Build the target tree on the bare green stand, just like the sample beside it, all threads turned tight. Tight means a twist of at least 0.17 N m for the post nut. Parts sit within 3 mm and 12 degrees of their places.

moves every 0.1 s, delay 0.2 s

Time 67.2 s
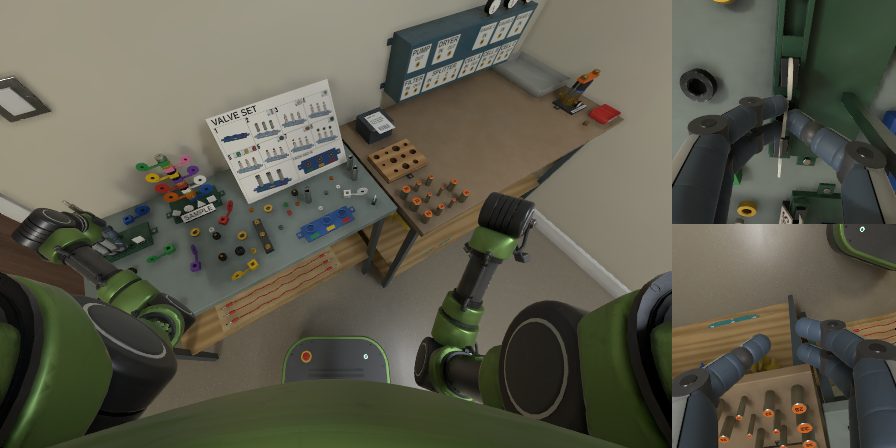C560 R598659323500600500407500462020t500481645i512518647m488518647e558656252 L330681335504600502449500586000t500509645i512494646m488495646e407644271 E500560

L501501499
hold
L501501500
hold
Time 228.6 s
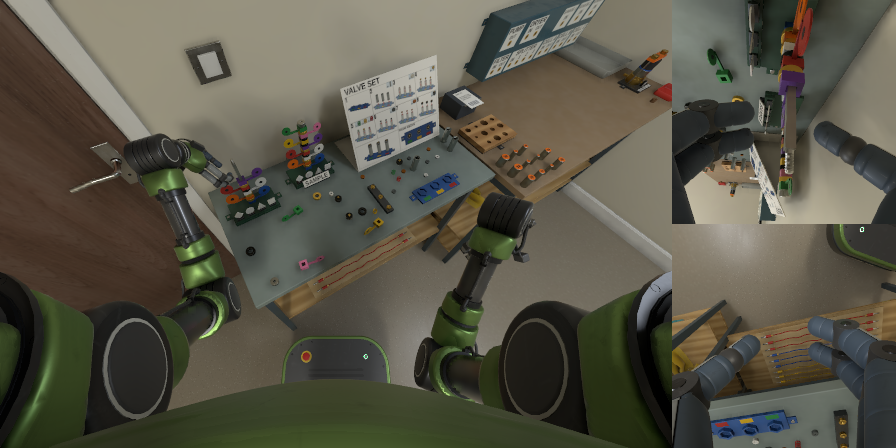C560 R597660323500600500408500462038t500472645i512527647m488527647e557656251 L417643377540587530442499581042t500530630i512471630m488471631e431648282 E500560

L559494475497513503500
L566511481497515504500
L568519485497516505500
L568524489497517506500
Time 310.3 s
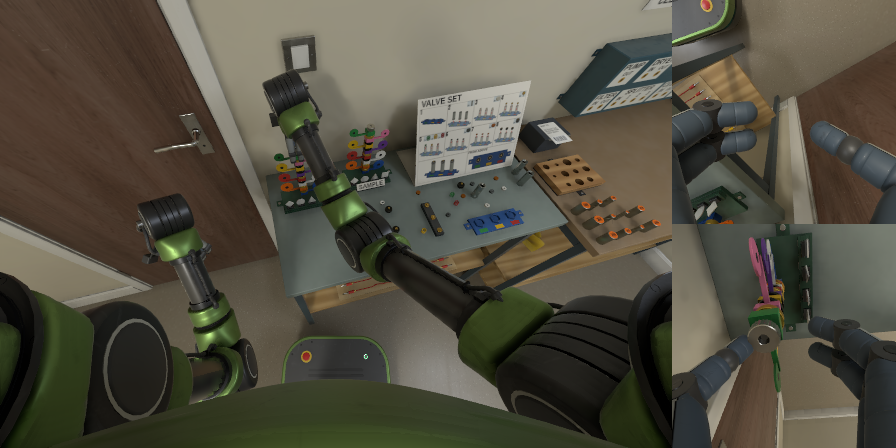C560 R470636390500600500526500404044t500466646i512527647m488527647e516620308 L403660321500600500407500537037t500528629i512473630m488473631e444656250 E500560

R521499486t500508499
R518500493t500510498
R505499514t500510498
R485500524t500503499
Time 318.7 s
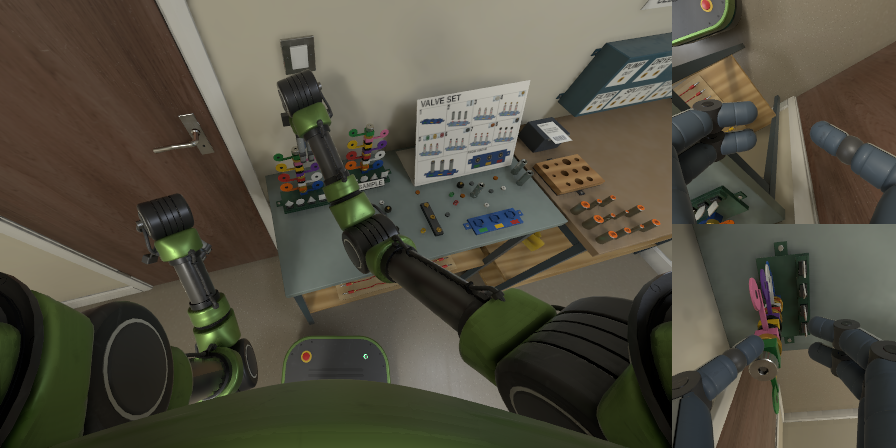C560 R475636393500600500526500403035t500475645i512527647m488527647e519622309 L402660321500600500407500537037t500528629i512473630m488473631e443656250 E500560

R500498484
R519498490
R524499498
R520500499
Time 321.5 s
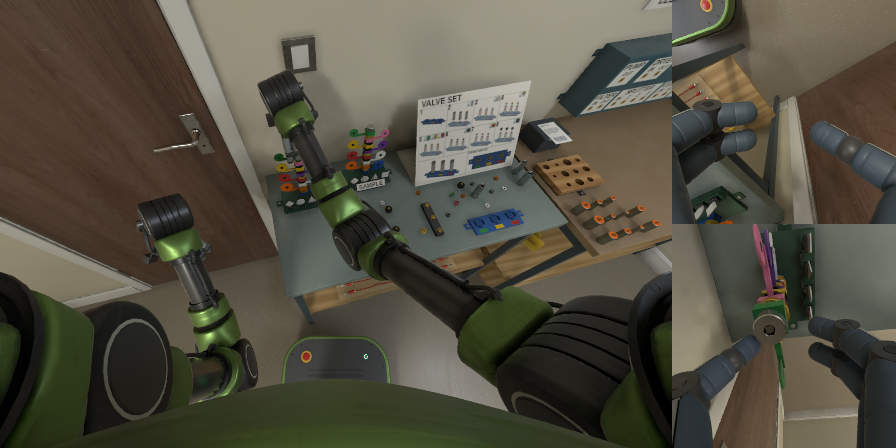C560 R468637390500600500526500403038t500472645i512527647m488527647e515619309 L403660321500600500407500537037t500528629i512473630m488473631e444656250 E500560

R517500493t500506499
R518499487t500507499
R521499488t500508499
R511499505t500509499
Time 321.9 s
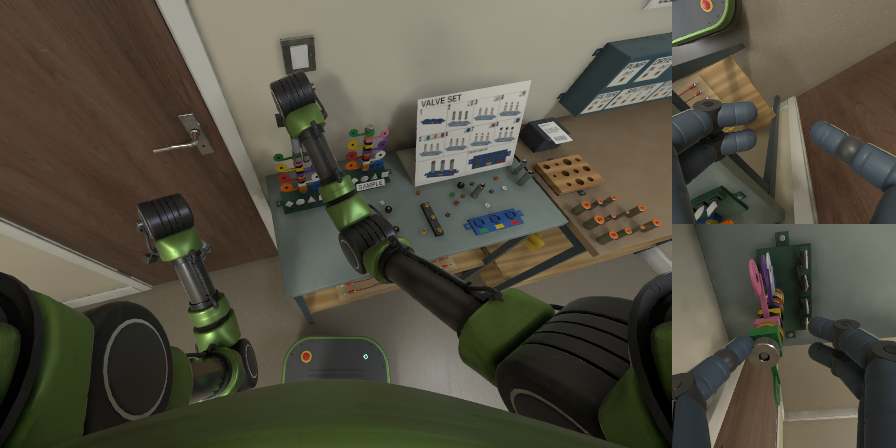C560 R474637389500600500526500403044t500466646i512527647m488527647e518623307 L403660321500600500407500537037t500528629i512473630m488473631e444656249 E500560

R498499524t500507499
R493499528t500501500
R494500519t500498500
Rt500497501
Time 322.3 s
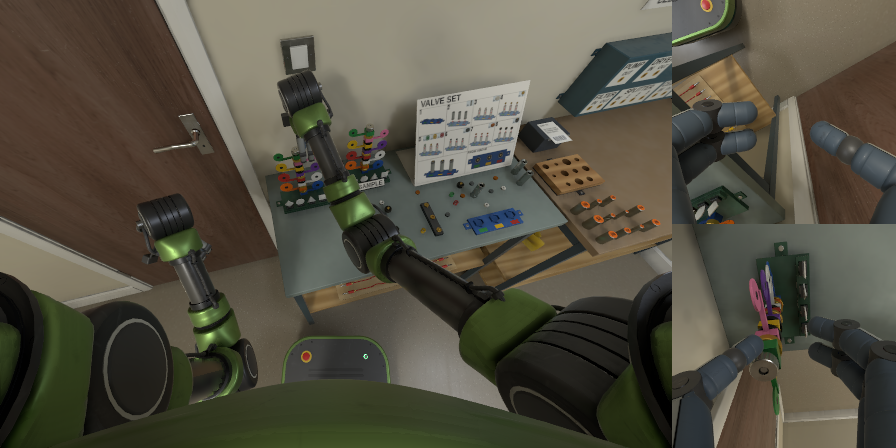C560 R476636393500600500526500403035t500475645i512527647m488527647e519622309 L402660321500600500407500537037t500528629i512473630m488473631e443656250 E500560

hold
hold
Rt500499500
R489499495
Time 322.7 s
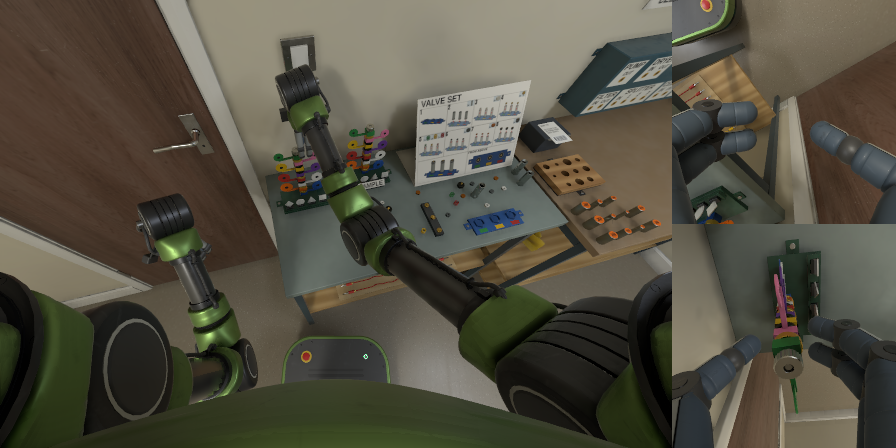C560 R475637396500600500526500403038t500472646i512527647m488527647e518618311 L403660321500600500407500537037t500528629i512473630m488473631e444656250 E500560

R467499488
R466499482
R487499480
R511499485
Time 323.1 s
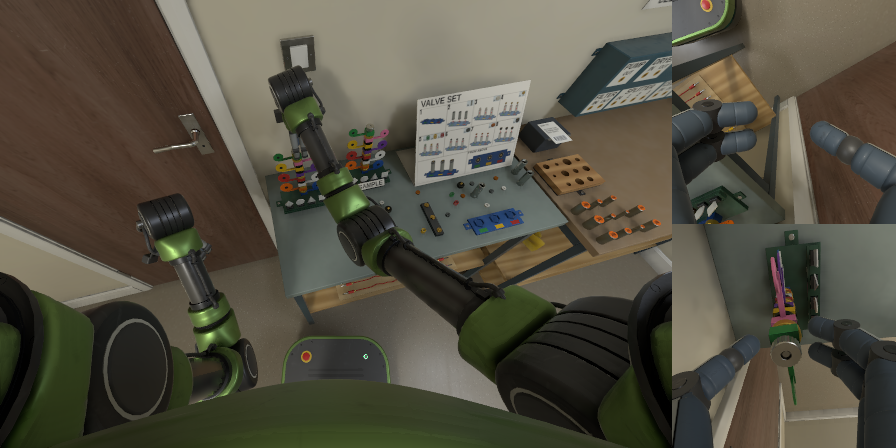C560 R469637394500600499526499403039t500472646i512527647m488527647e516618311 L402660321500600500407500537037t500528629i512473630m488473631e443656250 E500560

R523499495
R521499499
R518500496t500505499
R516500490t500507499
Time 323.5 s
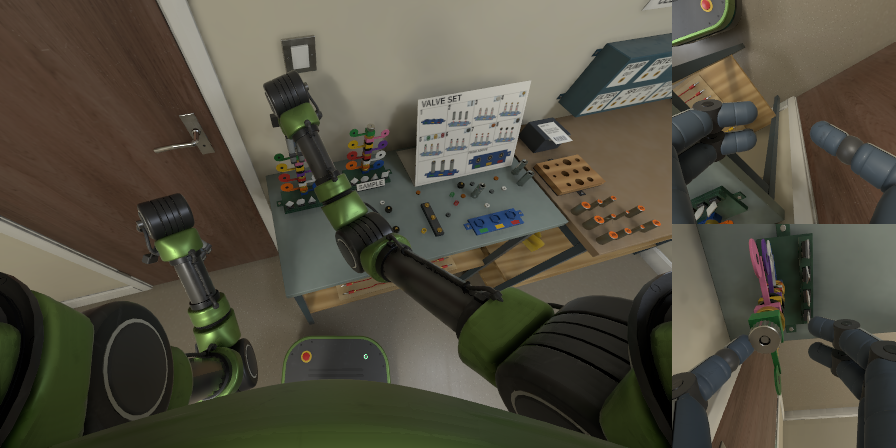C560 R470636390500600500526500404043t500467646i512527647m488527647e516620308 L403660321500600500407500537037t500528629i512473630m488473631e444656250 E500560

R521499486t500508499
R517499495t500509498
R504499516t500509498
R482500524t500502499
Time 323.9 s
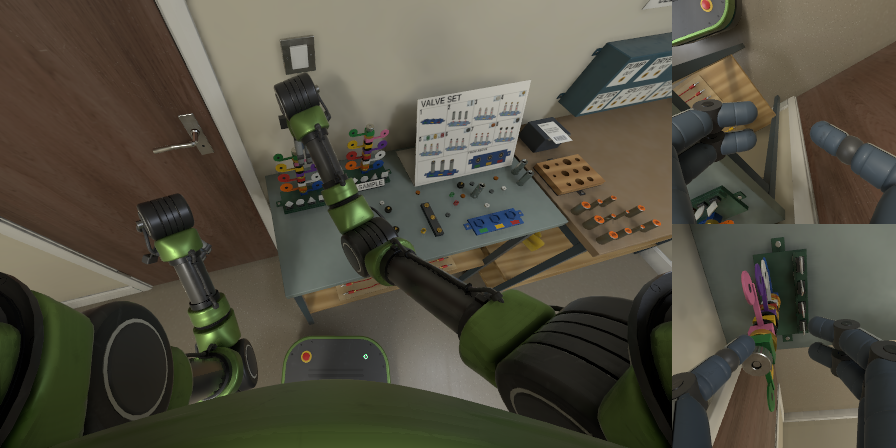C560 R476637388500600500526500403040t500470646i512527647m488527647e519623307 L403660321500600500407500537037t500528629i512473630m488473631e444656249 E500560

R459500513t500498501
R461500495t500497501
R486499484
R511498486
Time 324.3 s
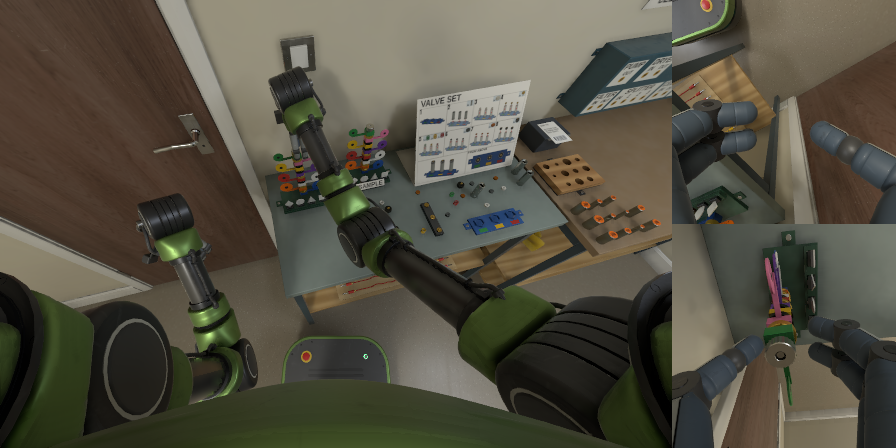C560 R469637393500600499526499403036t500474645i512527647m488527647e516619310 L402660321500600500407500537037t500528629i512473630m488473631e443656250 E500560

R523498495t500499500
R521499499
R517500496t500505499
R517500490t500506499
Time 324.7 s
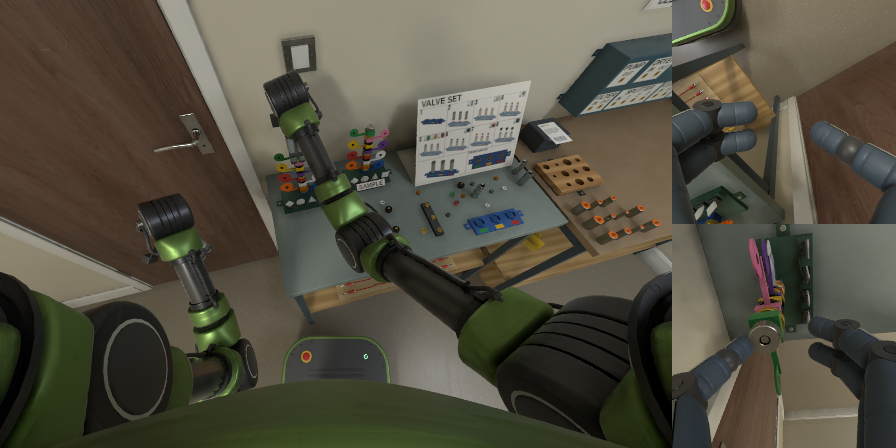C560 R470636390500600500526500404043t500467646i512527647m488527647e516620308 L403660321500600500407500537037t500528629i512473630m488473631e444656250 E500560

R521499485t500507499
R517500495t500509499
R504499516t500509498
R483500524t500503499
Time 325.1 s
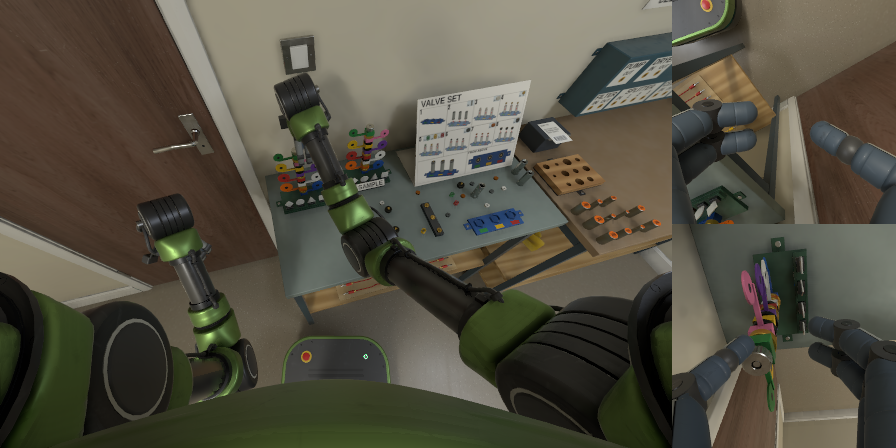C560 R476637388500600500526500403039t500471646i512527647m488527647e519624307 L403660321500600500407500537037t500528629i512473630m488473631e444656250 E500560

R459500513t500499500
R461500495t500497501
R486499484
R511498486
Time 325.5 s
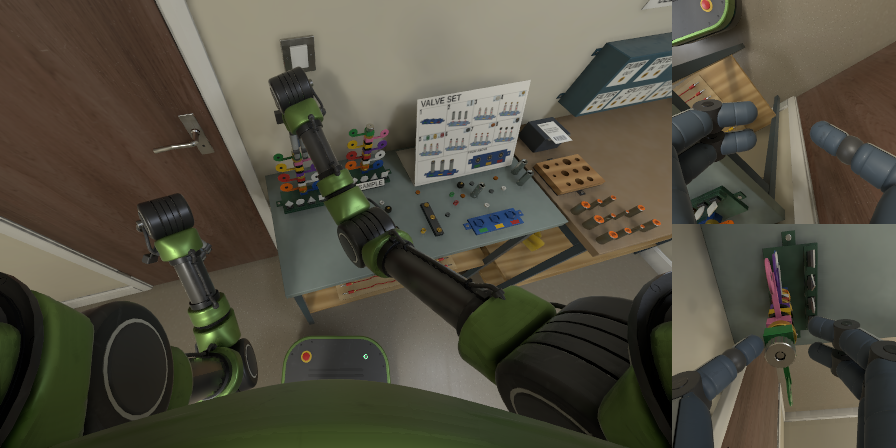C560 R469637393500600499526499403036t500474645i512527647m488527647e516619310 L402660321500600500407500537037t500528629i512473630m488473631e443656250 E500560

R523498495
R521499500
R518500496
R517500490t500506499
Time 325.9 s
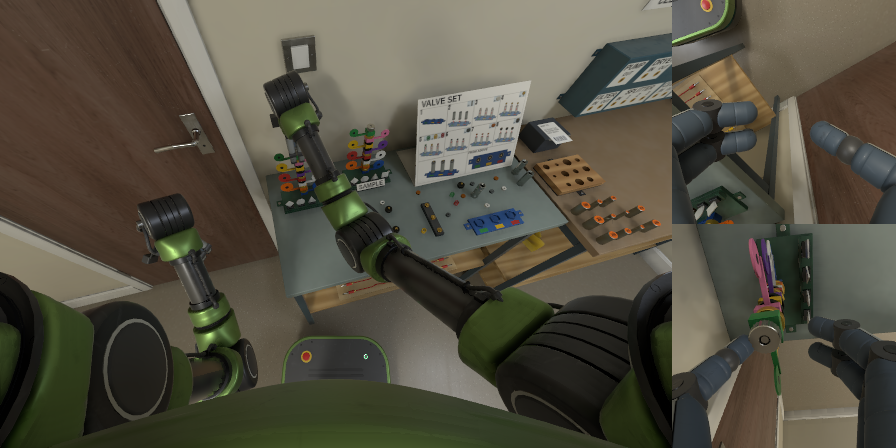C560 R470637390500600500526500404043t500467646i512527647m488527647e516620308 L403660321500600500407500537037t500528629i512473630m488473631e444656250 E500560

R521499485t500507498
R517499495t500509498
R504499516t500509498
R492499528t500502500
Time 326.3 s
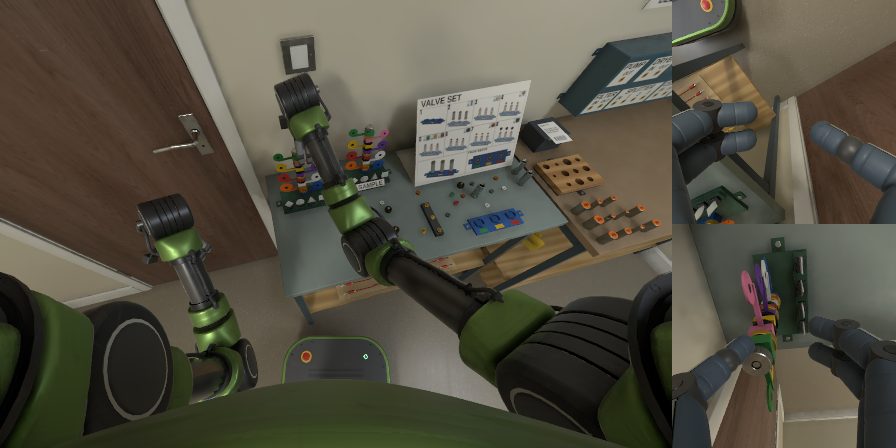C560 R476637388500600500526500403041t500470646i512527647m488527647e519623307 L403660321500600500407500537037t500528629i512473630m488473631e444656249 E500560

R485500523t500498501
R484500510
R485499500
R488498496
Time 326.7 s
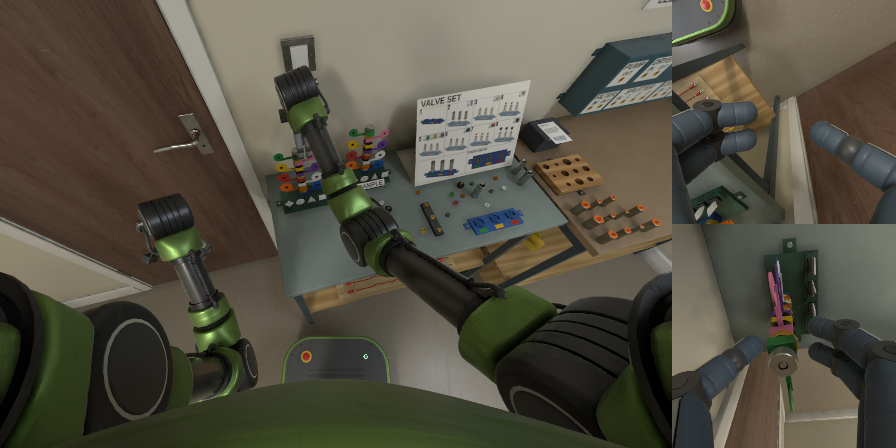C560 R474637395500600499526499403037t500474645i512527647m488527647e518619311 L403660321500600500407500537037t500528629i512473630m488473631e444656250 E500560

Rt500499500
hold
hold
hold
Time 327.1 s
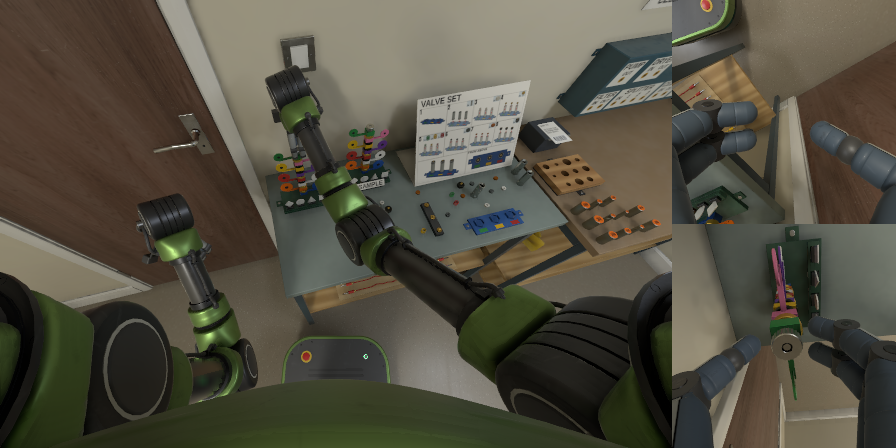C560 R470637395500600500526500403038t500472646i512527647m488527647e516617311 L403660321500600500407500537037t500528629i512473630m488473631e444656250 E500560

hold
Rt500504500i500496500m500496500
Rt500505500i500495500m500495500
Rt500505500i500495500m500495500
Rt500505500i500495500m500495500
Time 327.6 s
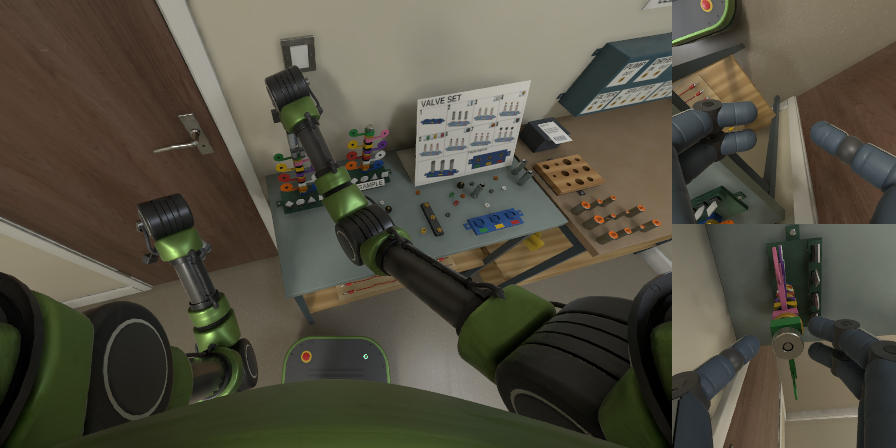C560 R470637395500600500526500403037t500472646i512527647m488527647e516617311 L403660321500600500407500537037t500528629i512473630m488473631e444656250 E500560

Rt500505500i500495500m500495500
Rt500505500i500495500m500495500
Rt500505500i500495500m500495500
Rt500505500i500495500m500500499
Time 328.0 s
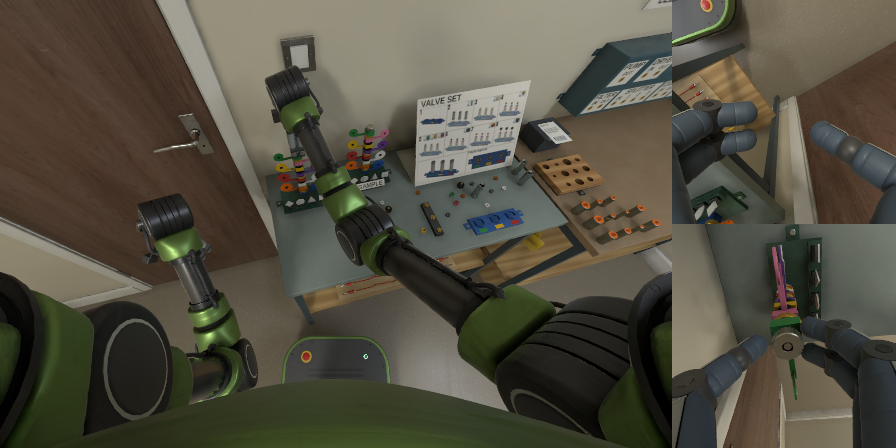C560 R470637395500600500526500403023t500480646i512520647m488520647e516617311 L403660321500600500407500537037t500528629i512473630m488473631e444656250 E500560

Rt500505500i500495500m500501500
Rt500500499i500495500
Rt500509496i500494497m500491497
Rt500516493i500488495m500484495
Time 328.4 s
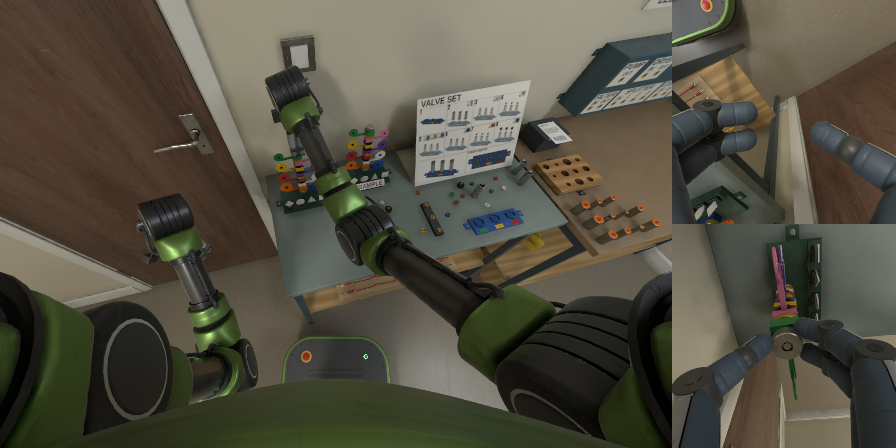C560 R470637395500600500526500403018t500483646i512516647m488520647e516617311 L403660321500600500407500537037t500528629i512473630m488473631e444656250 E500560

R501499499501502500500t500518492i500487494
R501498499501513500500
R501498498500526500500
R501498498500536500500i500488495m500485495
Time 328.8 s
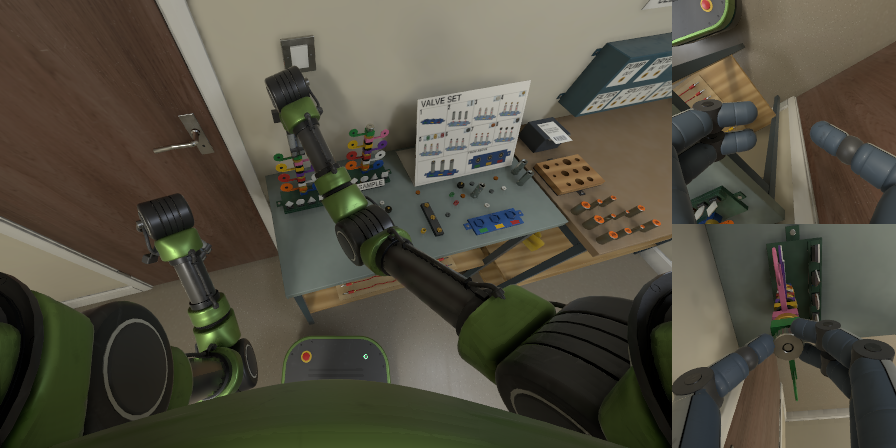C560 R470637395500600500523500403014t500485645i512514646m488518646e515617311 L403660321500600500407500537037t500528629i512473630m488473631e444656250 E500560

R501498498500540500500t500517492
R501498498501542500500t500519491i500486494m500483494
R501498498501543500500t500522489i500484493m500481492
R500498498501543500500t500523489i500483493m500480492
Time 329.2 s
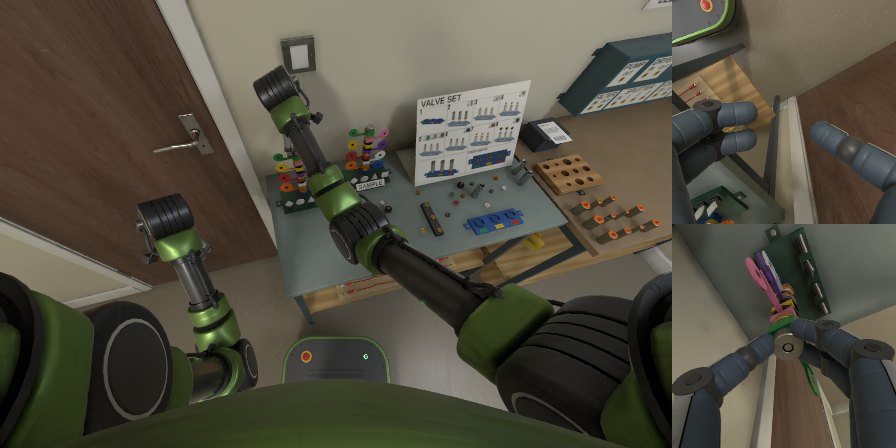C560 R470637394500600499487499401014t500485644i512514646m488518646e513615311 L403660321500600500407500537037t500528629i512473630m488473631e444656250 E500560

R500498498501543500500
R500498499501543499500
R500498499500543499500
R500498499500543500500
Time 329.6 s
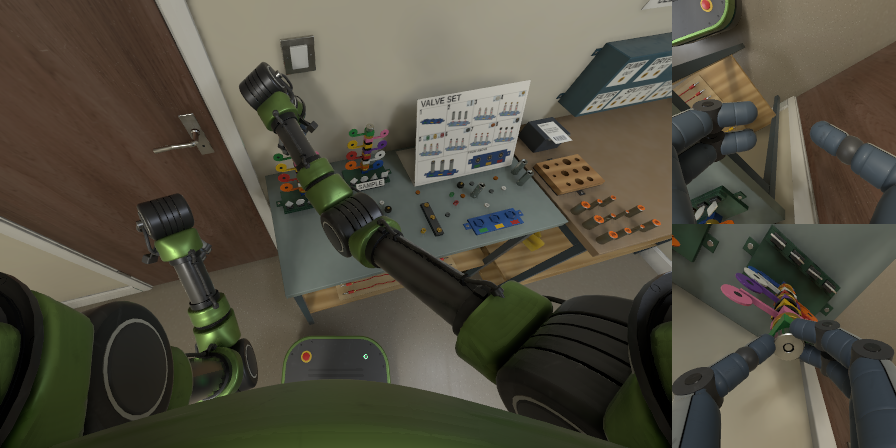C560 R470637394500600500438500421013t500485644i512513646m488518646e507607313 L402660321500600500407500537037t500528629i512473630m488473631e443656250 E500560

R500498499500543500500
R499498499501543500500
R499498500501541500500
R500498500501530500500
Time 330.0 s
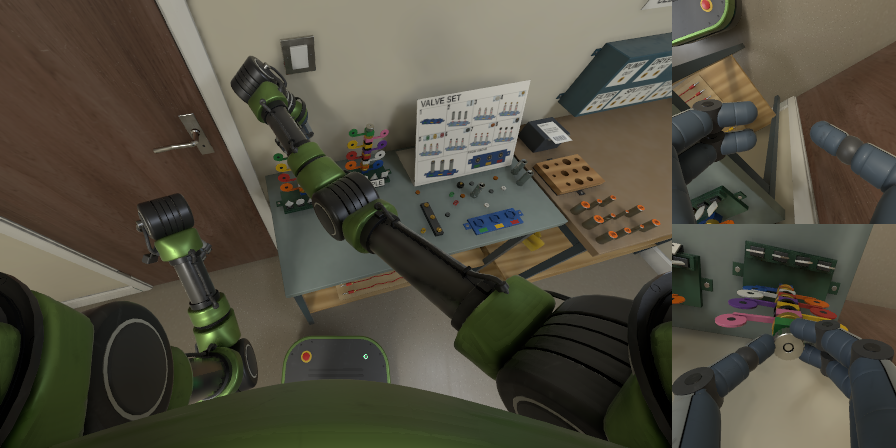C560 R470637394500600499412499453013t500485644i512513646m488518646e505599317 L402660321500600500407500537037t500528629i512473630m488473631e443656250 E500560

hold
R500498501500507500500
hold
hold
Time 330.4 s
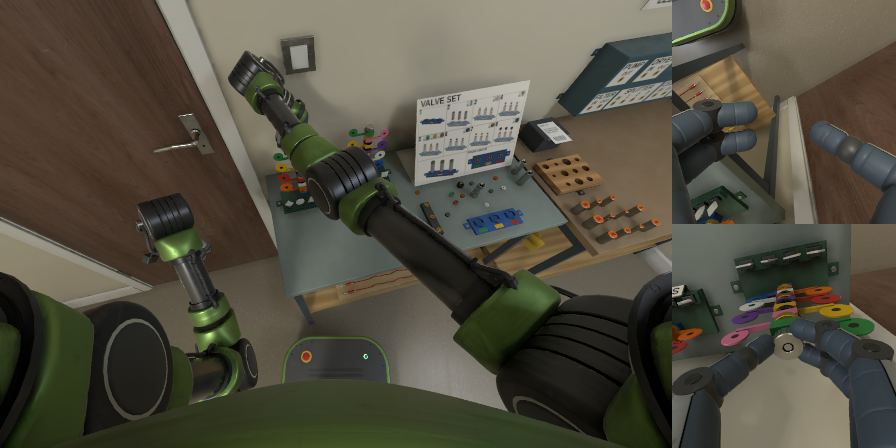C560 R470637394500600500402500482013t500485644i512513646m488518646e503587320 L402660321500600500407500537037t500528629i512473630m488473631e443656250 E500560

hold
hold
R501500499500500500500
hold
hold
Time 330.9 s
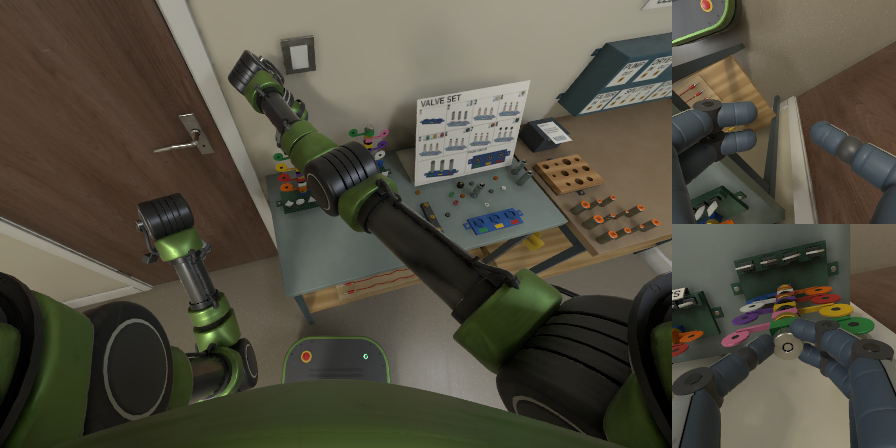C560 R470637394500600500401500484013t500485644i512513646m488517646e502584321 L402660321500600500407500537037t500528629i512473630m488473631e443656250 E500560

hold
R501499499
hold
hold
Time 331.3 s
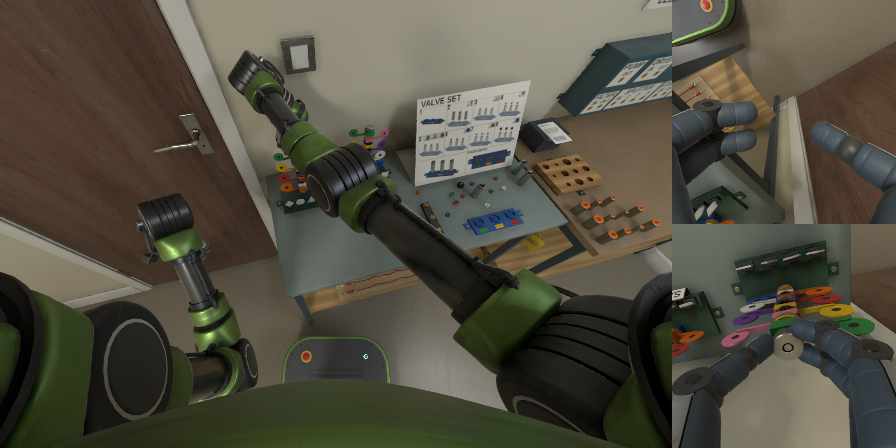C560 R470637394501600499401500484013t500485644i512513646m488517646e503585321 L403660321500600500407500537037t500528629i512473630m488473631e444656250 E500560

hold
Rt500516493i500488495m500486495
Rt500505498i500497499m500496499
Rt500499500i500501500m500501500
Rt500498500i500502500m500502500
Rt500497500i500503500m500503500
Rt500496500i500505500m500504500
Rt500495500i500507500m500505500
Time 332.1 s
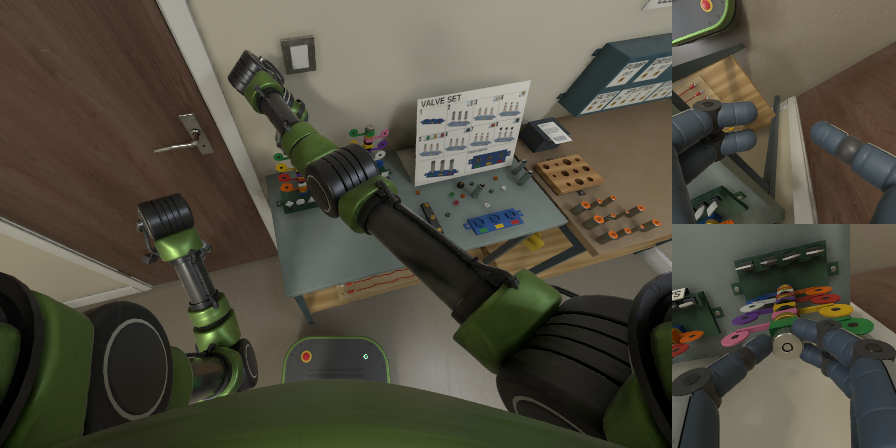C560 R470637394501600500401500484017t500483645i512515646m488519646e503585320 L403660321500600500407500537037t500528629i512473630m488473631e444656250 E500560

Ri500507500m500502500
Ri500504500
Rm500499500
R501499498500497500500
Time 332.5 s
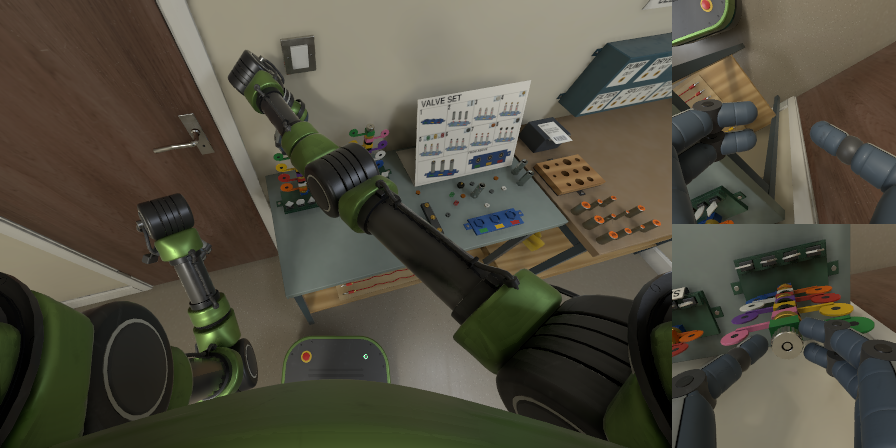C560 R470637394500600500401500484028t500478645i512521646m488523646e503585320 L403660321500600500407500537037t500528629i512473630m488473631e444656250 E500560

R501499499501483500500
R501498501501468501500
R501498501500455501500
R502498500500448500500
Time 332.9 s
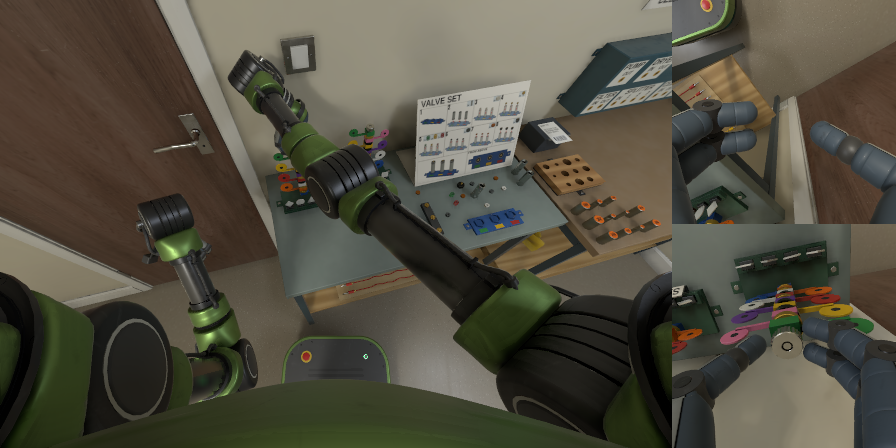C560 R470637394500600500402500479029t500477645i512523646m488523646e503587320 L403660321500600500407500537037t500528629i512473630m488473631e444656250 E500560

R502498499501443499500
R502499499501441499500
R502499500501441500500
R502499500501441500500
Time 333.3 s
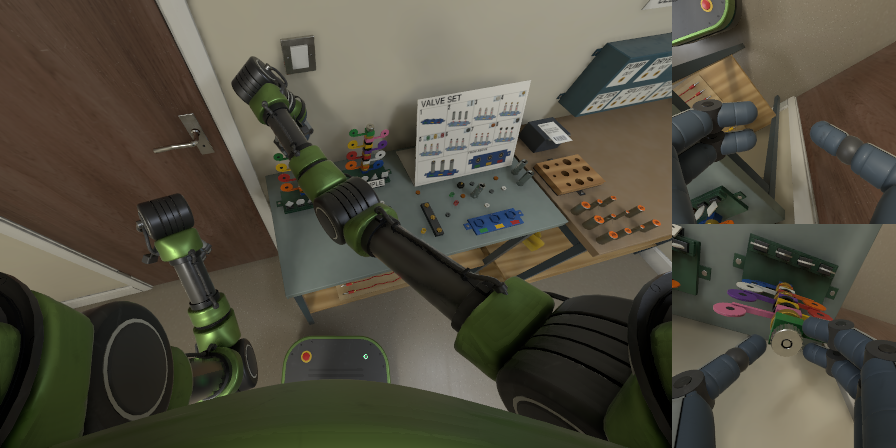C560 R470637394500600499427499432029t500477645i512523646m488523646e506603315 L403660321500600500407500537037t500528629i512473630m488473631e444656250 E500560

R502499500501441500500
R501499500501441500500
R501498500501454500500
R501498500501472500500
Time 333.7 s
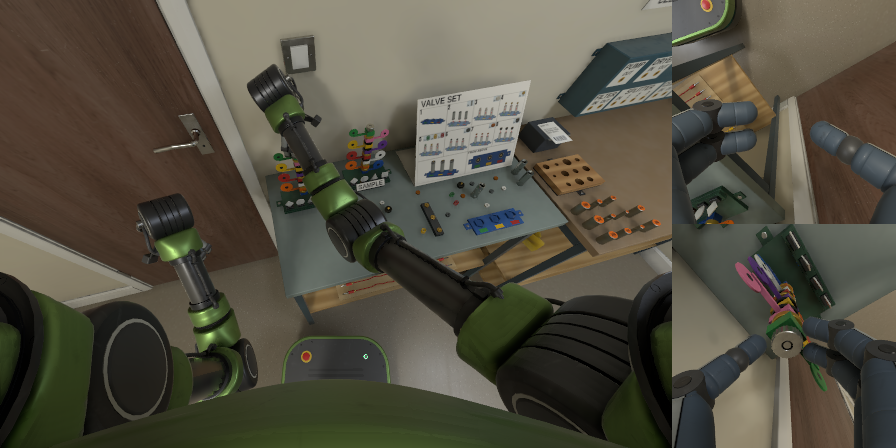C560 R470637394500600499485499401029t500477645i512523646m488523646e512614311 L403660321500600500407500537037t500528629i512473630m488473631e444656250 E500560

hold
hold
hold
hold
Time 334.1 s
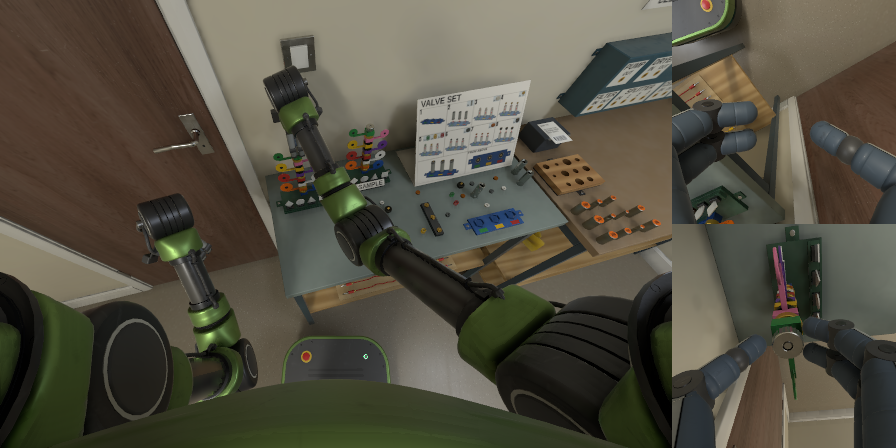C560 R469637395501600500525500403029t500477645i512523646m488523646e515617311 L403660321500600500407500537037t500528629i512473630m488473631e444656250 E500560

Rt500504500i500496500m500495500
hold
hold
Rt500504500i500496500m500499500
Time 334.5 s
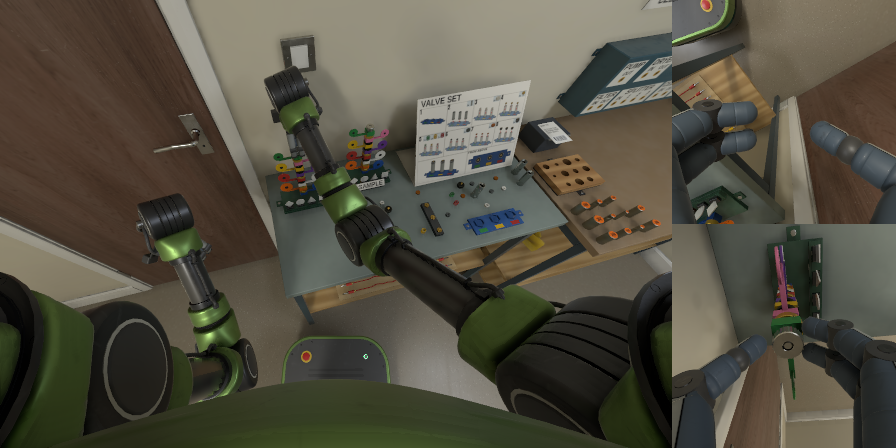C560 R469637395500600500526500403024t500480645i512521646m488520647e515617311 L403660321500600500407500537037t500528629i512473630m488473631e444656250 E500560

Ri500496501m500501500
Rt500504501
Rt500499501i500495500
Rt500501500i500498499m500498500
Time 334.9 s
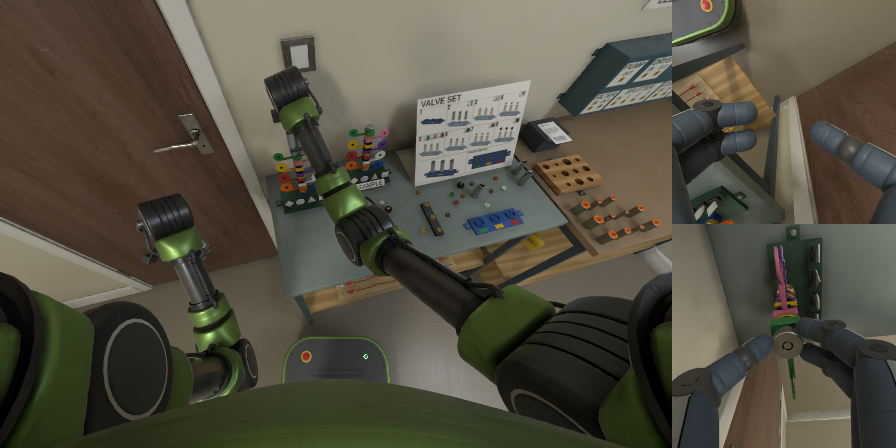C560 R469637395500600500526500403019t500483645i512517647m488520647e515617311 L403660321500600500407500537037t500528629i512473630m488473631e444656250 E500560

Rt500508497i500493497m500493498
Rt500512495i500491496m500490497
R501499499500502501500t500512494i500490496m500490496
R501499499500511501500t500514494i500489496m500488496
R501499498500520500500t500515493i500487495m500487495
R501499498500526500500
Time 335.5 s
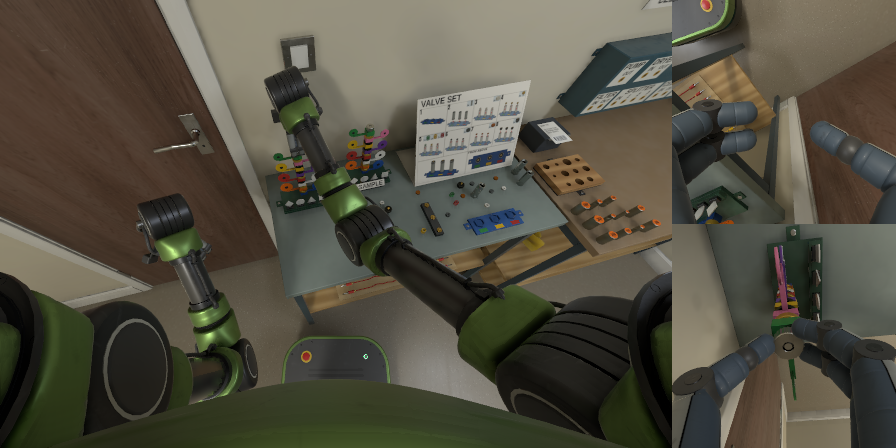C560 R470637395500600500525500403015t500485644i512514646m488518646e515617311 L403660321500600500407500537037t500528629i512473630m488473631e444656250 E500560

R501499498500529500500t500517492i500487495m500485494
R501498498500530500500t500519491i500486494m500483494
R501498498500528500500t500521489i500484493m500481493
R501498499501523500500
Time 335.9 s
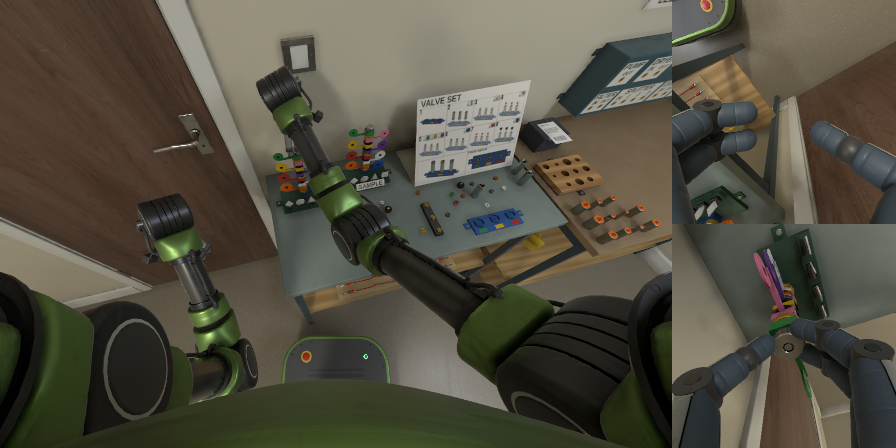C560 R470637395500600500493500400014t500485644i512513646m488518646e513615311 L403660321500600500407500537037t500528629i512473630m488473631e444656250 E500560

R500498499501517500500
R500498499501513500500m500481492
R500498499500511500500
R500498499500510500500
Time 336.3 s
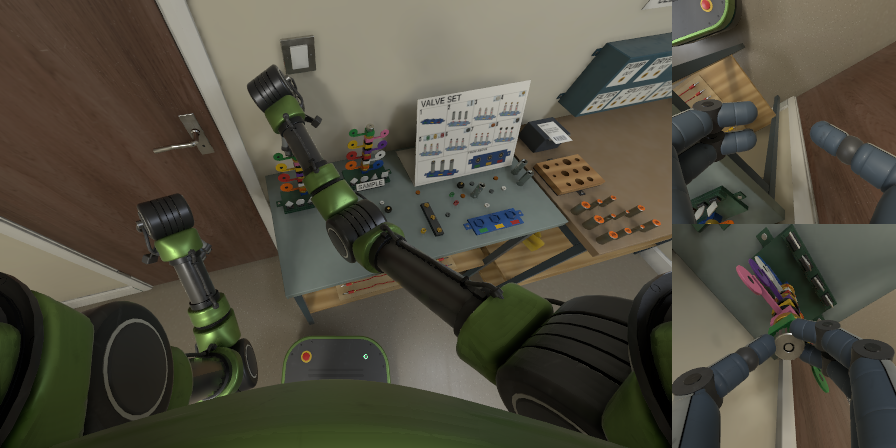C560 R470637395500600500473500404013t500486644i512513646m488518646e511613311 L403660321500600500407500537037t500528629i512473630m488473631e444656250 E500560

R500498499500510500500
R500498499501510500500
R500498499501511500500
R500498499501511500500
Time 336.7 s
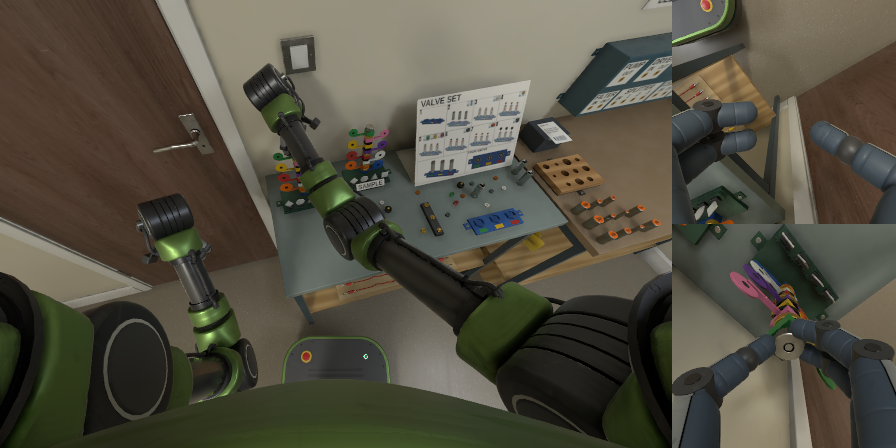C560 R470637394500600500462500407013t500486644i512513646m488518646e510612312 L403660321500600500407500537037t500528629i512473630m488473631e443656250 E500560

R500498499500511500500
R500498499500510500500
R500498499500510500500
R500498499500510500500
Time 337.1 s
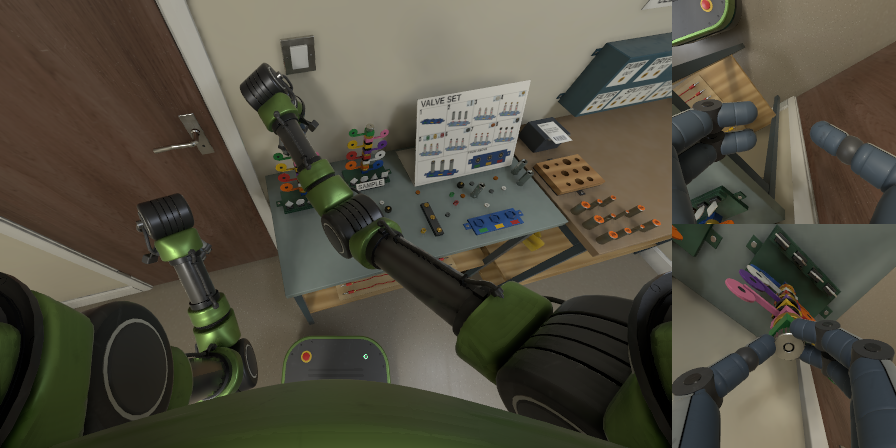C560 R470637394500600500452500412013t500486644i512513646m488518646e509610312 L402660321500600500407500537037t500528629i512473630m488473631e443656250 E500560

R500498499501510500500
R500498499501511500500
R500498499501511500500
R500498499500510500500
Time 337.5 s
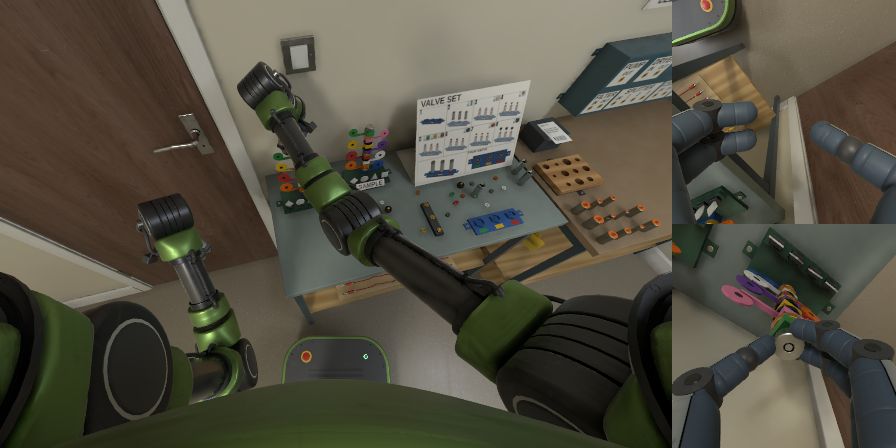C560 R470637394501600500443500418013t500486644i512513646m488518646e508608313 L403660321500600500407500537037t500528629i512473630m488473631e443656250 E500560

R500498499500512500500
R500498499500518501500
R499498499501522501500
R500498499501520500500
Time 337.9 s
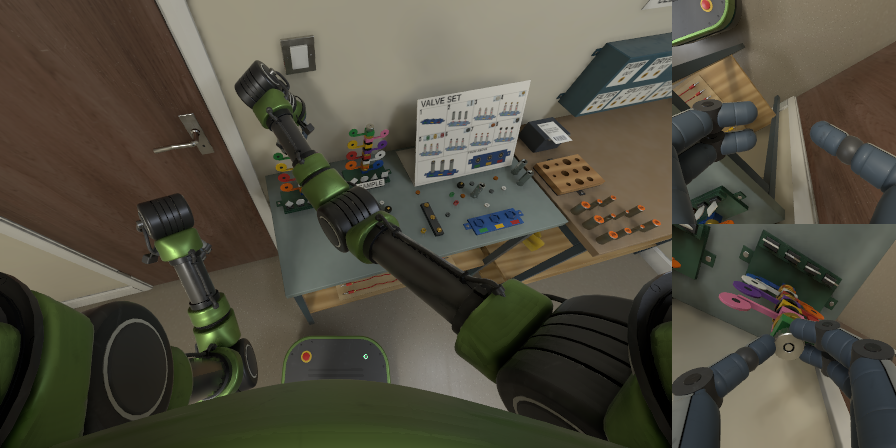C560 R470637394500600500431500428013t500486644i512513646m488518646e507605314 L403660321500600500407500537037t500528629i512473630m488473631e443656250 E500560

R499498500501516500500
R499498500500513500500
R499498500500512500500
R500498500500511500500
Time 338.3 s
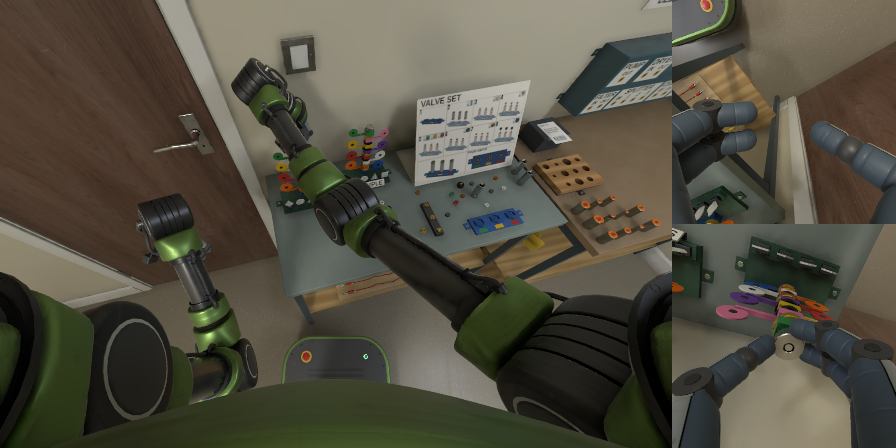C560 R470637394500600500419500441013t500486644i512513645m488518646e505602315 L402660321500600500407500537037t500528629i512473630m488473631e443656250 E500560

R500498500501511500500t500520491m500480492
R499498501501511500500
R499498501501511500500
R499498502500510501500i500488494m500479491
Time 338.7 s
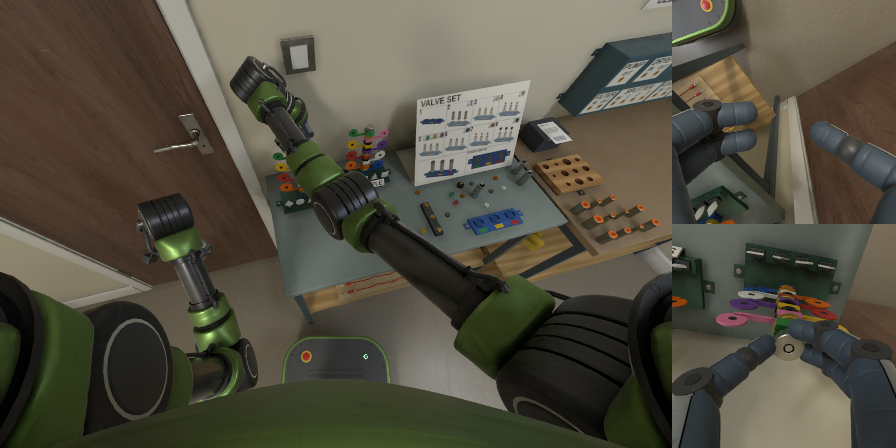C560 R470637394501600500413500451013t500486644i512511645m488519646e504598317 L402660321500600500407500537037t500528629i512473630m488473631e443656250 E500560

R499498502500510501500
R500498502501510501500
R499498502501512500500t500520490i500489496
R499498502501518500500
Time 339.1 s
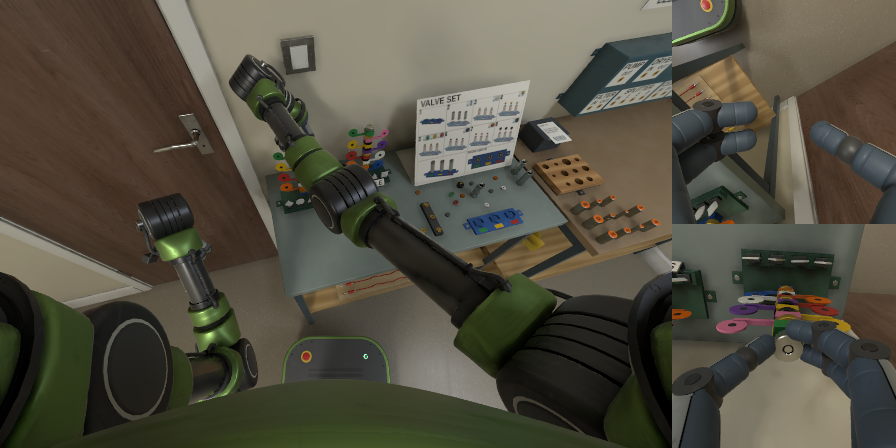C560 R470637394500600499408500461012t500486644i512510644m488519646e504595318 L402660321500600500407500537037t500528629i512473630m488473631e443656251 E500560

R499498502501521500500
R500498503501517501500
R500498503
hold
